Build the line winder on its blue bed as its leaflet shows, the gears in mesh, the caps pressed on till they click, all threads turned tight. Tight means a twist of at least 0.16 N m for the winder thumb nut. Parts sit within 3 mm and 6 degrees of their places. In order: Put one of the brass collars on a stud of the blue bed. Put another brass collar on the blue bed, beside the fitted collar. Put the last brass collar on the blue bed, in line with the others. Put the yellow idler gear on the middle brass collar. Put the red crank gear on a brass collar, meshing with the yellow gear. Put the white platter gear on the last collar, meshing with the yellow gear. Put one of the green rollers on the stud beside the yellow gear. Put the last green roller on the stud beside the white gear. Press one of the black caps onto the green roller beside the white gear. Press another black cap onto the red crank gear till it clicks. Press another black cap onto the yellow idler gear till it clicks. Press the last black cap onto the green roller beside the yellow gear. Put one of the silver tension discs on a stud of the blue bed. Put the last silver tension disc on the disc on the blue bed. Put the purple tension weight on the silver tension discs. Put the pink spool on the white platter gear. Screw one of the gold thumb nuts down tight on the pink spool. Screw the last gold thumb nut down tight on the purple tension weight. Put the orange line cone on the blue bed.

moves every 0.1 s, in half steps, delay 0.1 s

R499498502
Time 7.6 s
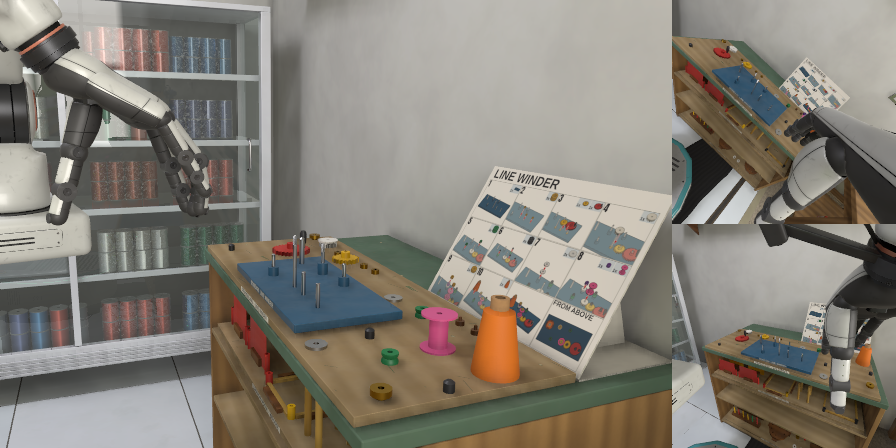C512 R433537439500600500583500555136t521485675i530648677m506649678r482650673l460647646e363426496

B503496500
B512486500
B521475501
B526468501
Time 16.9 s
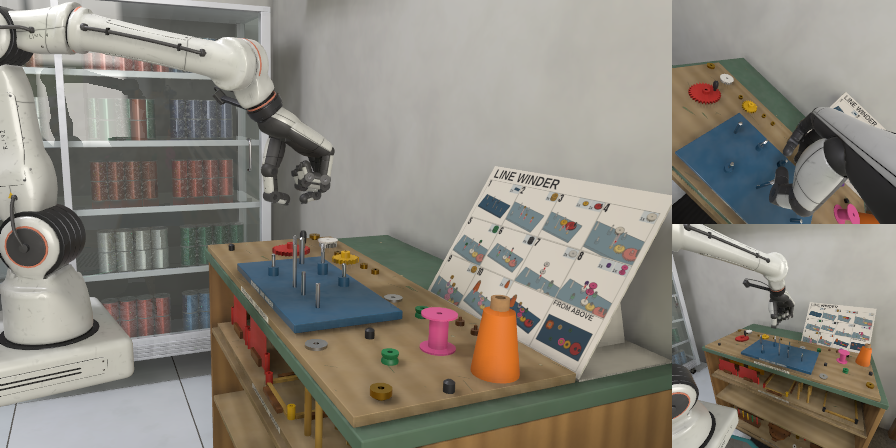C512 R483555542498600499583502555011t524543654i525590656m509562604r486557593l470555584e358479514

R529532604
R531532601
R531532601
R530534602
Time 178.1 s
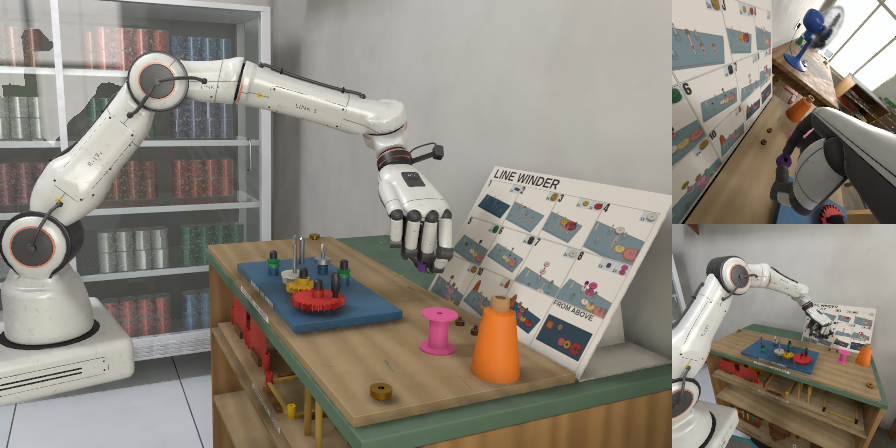C512 R538576511501600499535499406008t524546654i525588656m509563590r485560580l469560572e421496523

R423476575
R423478575
R419480578
R419482578
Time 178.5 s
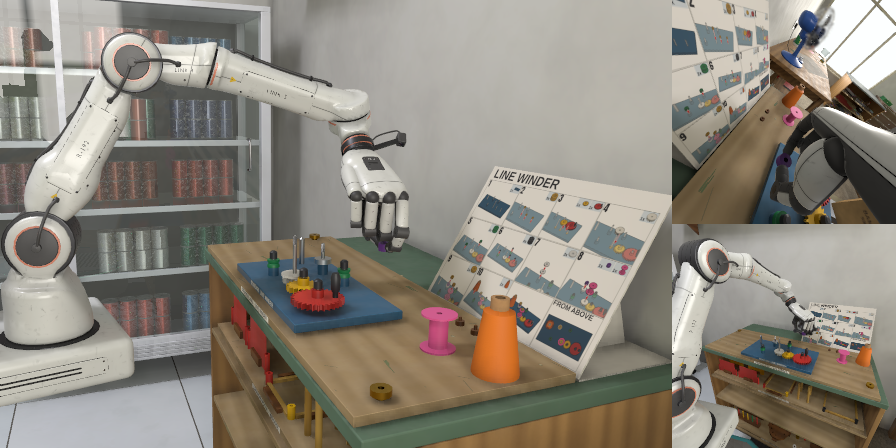C512 R519571529501600499535499406008t524546654i525588656m509563590r485560580l469560572e405487527

R421486578
R424492577
R425498575
R434506562
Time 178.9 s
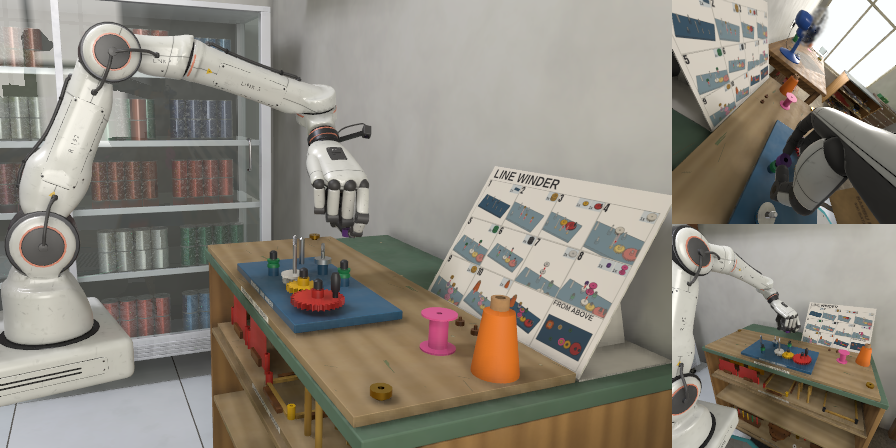C512 R502569546501600499535499406008t524546654i525588656m509563590r485560580l469560572e395484529

R448514550
R464522535
R479524520
R491514507
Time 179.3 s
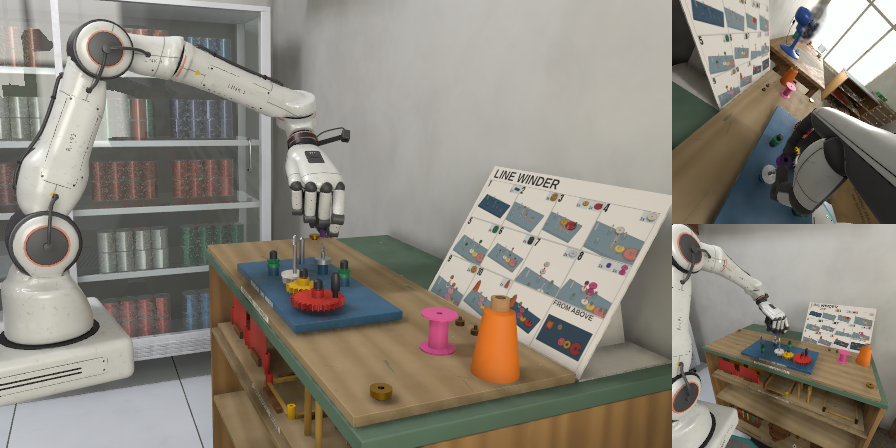C512 R494574554501600499535499406008t524546654i525588656m509563590r485560580l469560572e392483530

R496504500
hold
hold
hold
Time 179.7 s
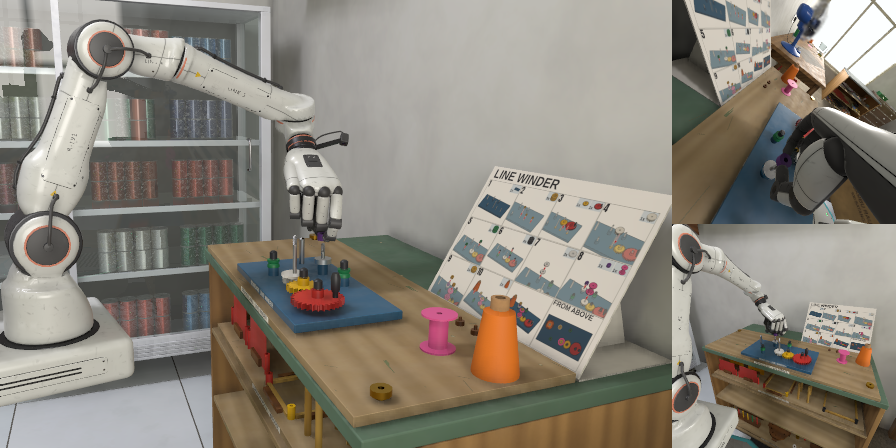C512 R494574554500600500535500406008t524546654i525588656m509563590r485560580l469560572e393483530

hold
R501500498
hold
hold
R499498497
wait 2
R497502501
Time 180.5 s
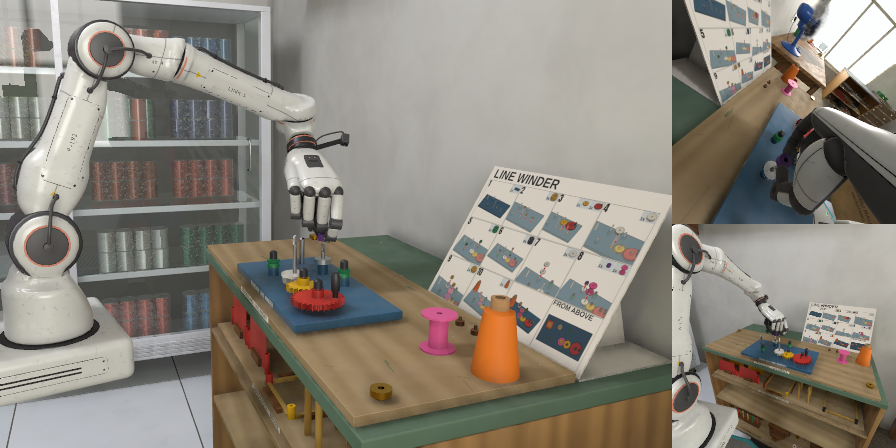C512 R494574554500600500535500406008t524546654i525588656m509563590r485560580l469560572e393483530

R497506503
R497508503
R498510499
R499510497
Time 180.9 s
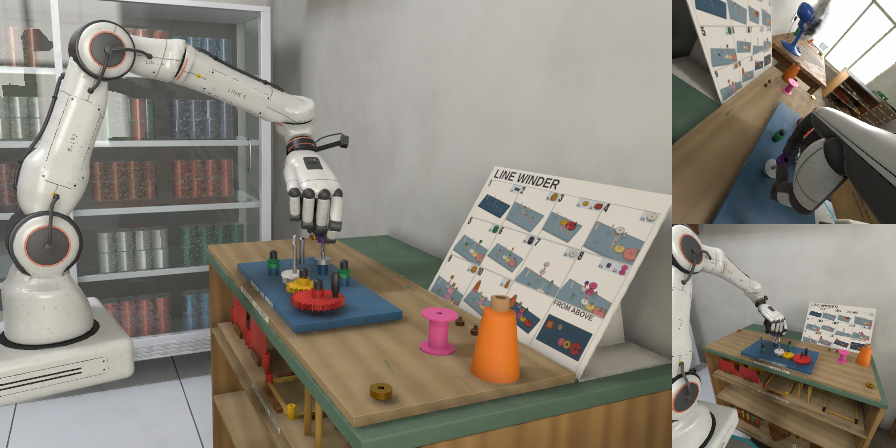C512 R493576555500600500535500406008t524546654i525588656m509563590r485560580l469560572e393483531

R499510497
R498514499
R499520497
R499522497
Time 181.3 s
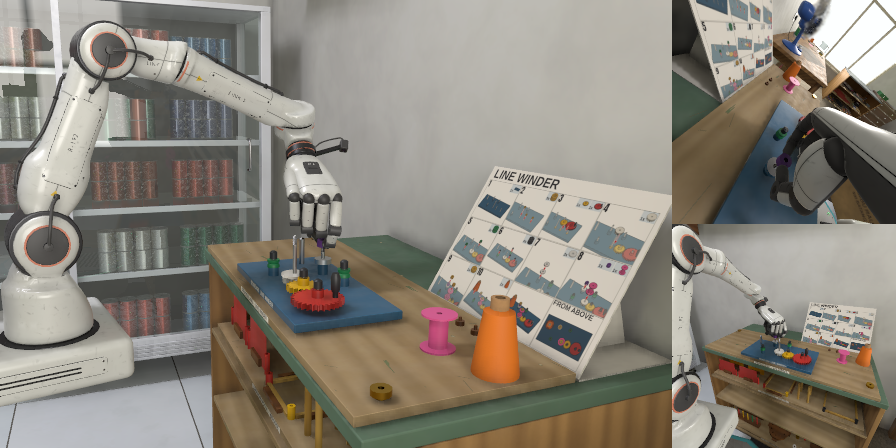C512 R493579555500600500535500406008t524546654i525588656m509563590r485560580l469560572e394484531

R499522497
R501518498
R501512498
R499506497
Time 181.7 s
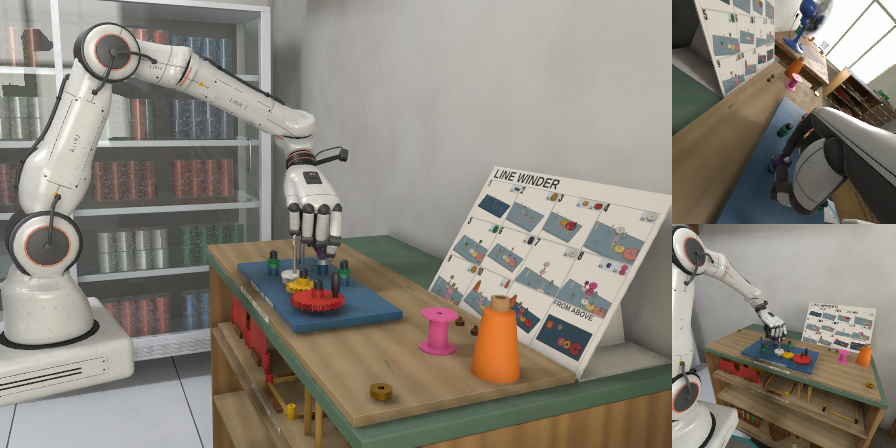C512 R493583555500600500535500406008t524546654i525588656m509563590r485560580l469560572e395484532

hold
hold
Rt501504499
R499496497t500501500i500499500
Rt500499500i500501500
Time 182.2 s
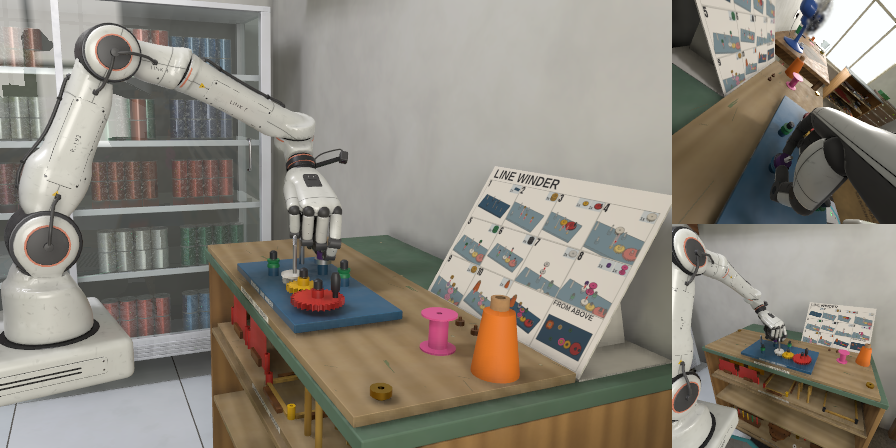C512 R493584555500600500535500406009t524545655i525588656m509563590r485560580l469560572e395484532

R501494498t500499500
R498484499t500499499i500502499
R499472497t500498500i500503500
R505456487501496498500t499494499i499506500m500499502r500499502l500499502
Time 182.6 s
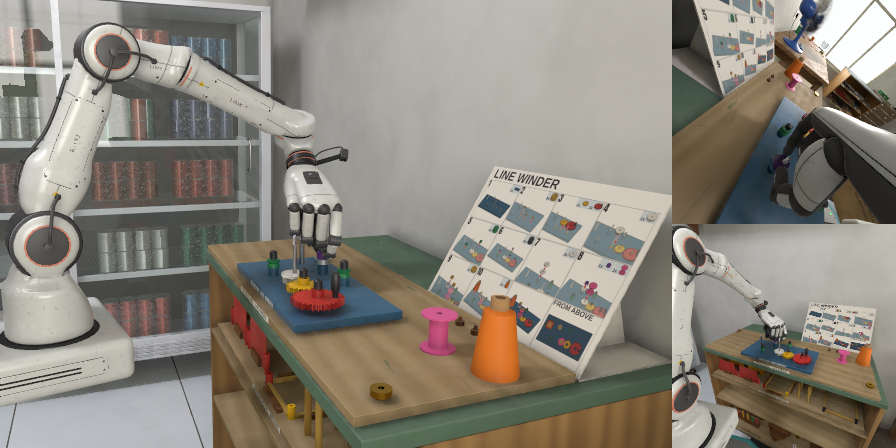C512 R493581554500600500535500406012t524543654i525590655m509563590r485560580l469560572e394484532

R515446474500490500500t499489501i498511501m500499508r501496504l500500504
R526444452500482500500t497486509i497514511m500498510r500498508l500498505
R536452431500476500500t496487517i497516521m500499510r500499506l501497508
R542462418500470500500t499488519i499508517m500500507r500500504
